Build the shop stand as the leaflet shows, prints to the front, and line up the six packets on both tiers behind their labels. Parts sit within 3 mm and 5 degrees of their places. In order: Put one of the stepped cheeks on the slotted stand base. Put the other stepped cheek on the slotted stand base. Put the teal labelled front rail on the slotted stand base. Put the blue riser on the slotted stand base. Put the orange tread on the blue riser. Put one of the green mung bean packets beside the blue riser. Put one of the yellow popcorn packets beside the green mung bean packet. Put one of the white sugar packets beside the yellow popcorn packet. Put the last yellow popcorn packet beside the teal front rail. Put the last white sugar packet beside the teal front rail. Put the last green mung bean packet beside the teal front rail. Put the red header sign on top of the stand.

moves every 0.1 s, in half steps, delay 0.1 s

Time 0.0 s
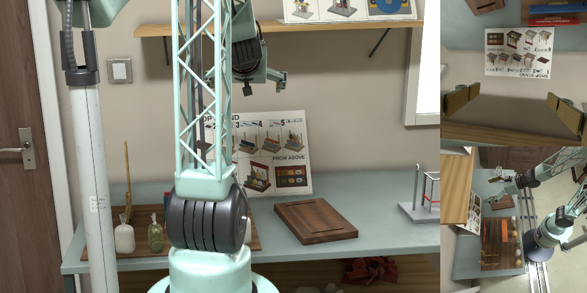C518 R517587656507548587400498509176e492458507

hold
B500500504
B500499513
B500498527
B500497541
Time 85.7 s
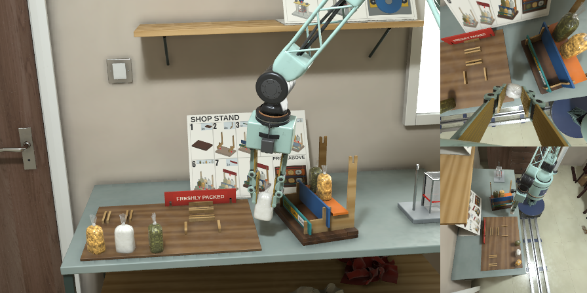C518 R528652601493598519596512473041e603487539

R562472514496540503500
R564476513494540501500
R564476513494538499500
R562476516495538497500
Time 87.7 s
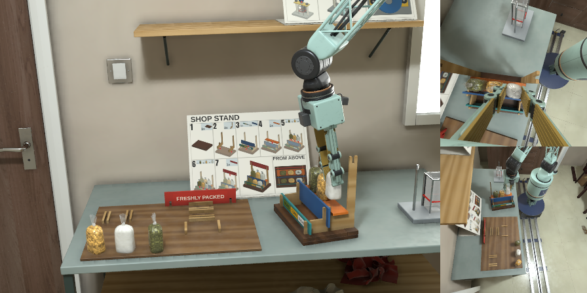C518 R576644614520598505524500403041e620483546

R498538500
R498540502
R500526500500500500510
R500512500
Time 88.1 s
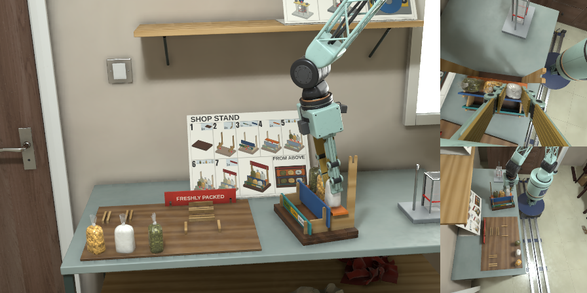C518 R576650614521598505524500403041e617485549

R498506500
hold
hold
hold
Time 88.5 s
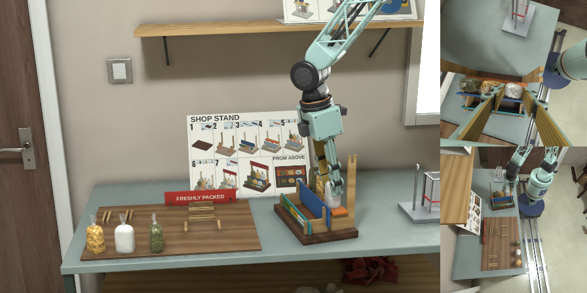C518 R575651614521598505524500403051e616485550

hold
hold
R496478499
R489454496
R476436493503498505500
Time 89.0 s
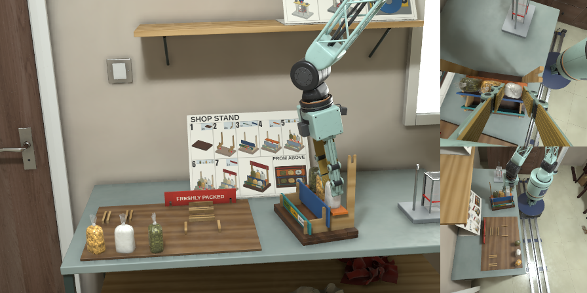C518 R575650614521598505524500403051e617485549

R461440492504496511500
R438452486506492519500
R413470485510490529500
R394484483513488532500
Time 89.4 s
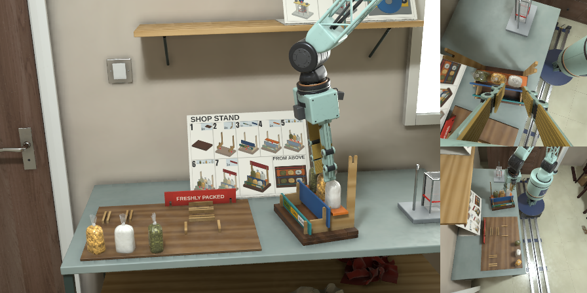C518 R567638612513599508526505404051e622481541

R388492484511486534500
R385498485509486533500
R385502487508486529504
R383504486507486525500
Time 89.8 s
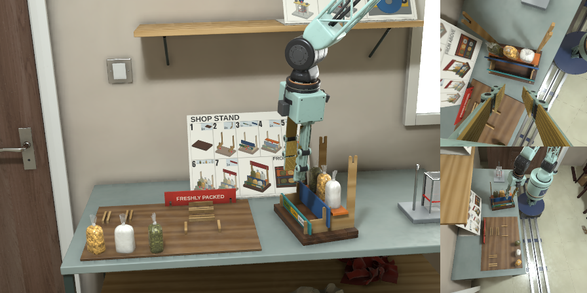C518 R545636609492598517532518407051e622480535

R383504486506486521506
R385502485504486520500
R387506485504486518500
R385506487503488516500
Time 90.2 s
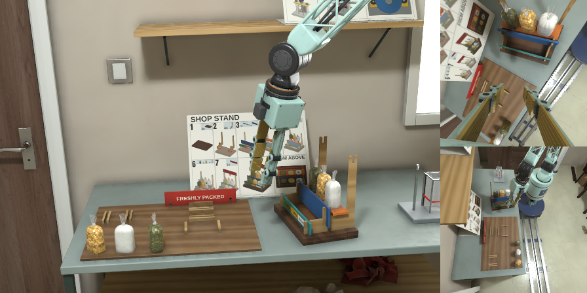C518 R522636606479596520538527412057e615482536

R386506483503488514504
R385506485502486512500
R385506485500486510500
R385506485500486508500
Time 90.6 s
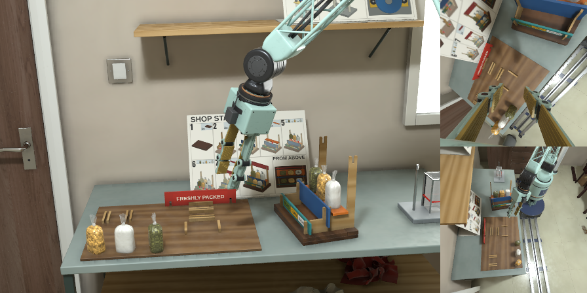C518 R499637604471593520543532416061e603487538

R385506485499488506504
R385508485497488507500
R385506485497488505500
R385508485496486503500
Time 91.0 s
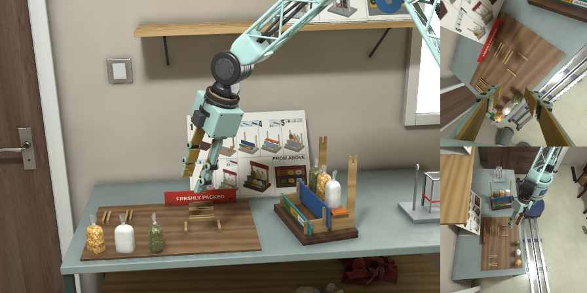C518 R475638601467593517549532419065e589494540

R384508483495486503500
R385508487492486502500
R387508485490486500500
R384510483487486499500
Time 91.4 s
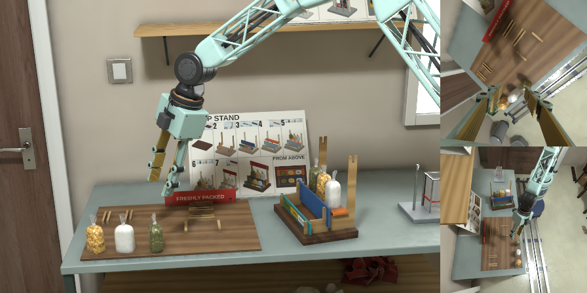C518 R452639598468594510557528423065e573505544

R387512485485486499500
R395512487485486497500
R404514489483486495500
R416518489483488495500
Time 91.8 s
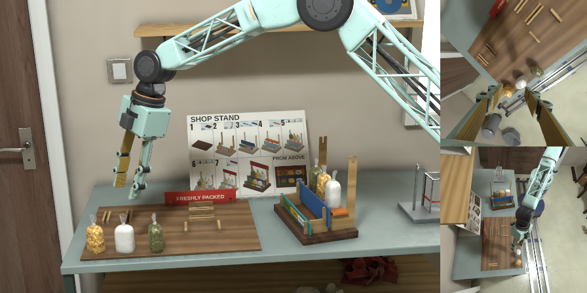C518 R430640595472596498565518426065e555522550

R429524490483490495500
R438526488483492497500
R445528491483492497500
R460536492487494499500
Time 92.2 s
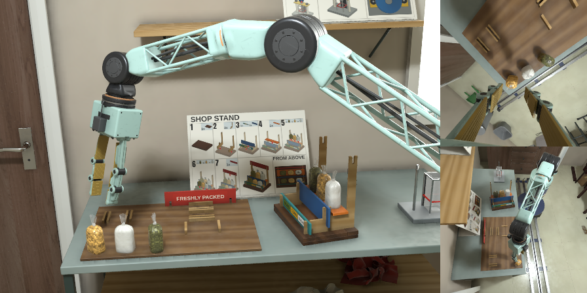C518 R415644593478597486571506430065e539545557

R474538495492496500500
R491524496
hold
hold
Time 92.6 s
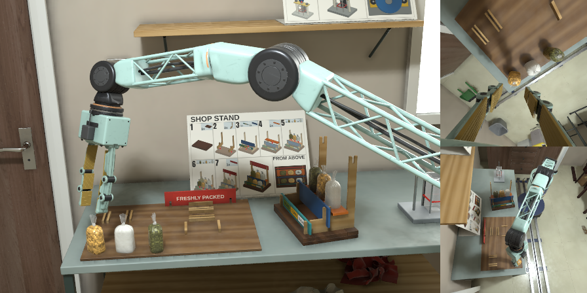C518 R409650592481596479574500432065e532559560

hold
hold
R498504500
R498522498498502500500
